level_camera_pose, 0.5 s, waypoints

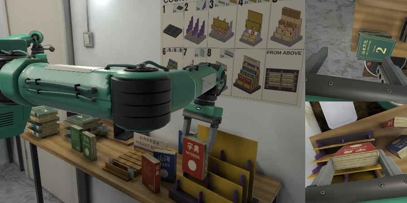R 132 303 707, -17 98 -14, -67 -1 74, 81. L -637 187 1415, 1 100 1, 73 0 -69, 110. Base. Camera 1283, 0 24 97, 100 1 0
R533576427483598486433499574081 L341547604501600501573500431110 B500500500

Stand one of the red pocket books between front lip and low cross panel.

R534579427484598486433499574075
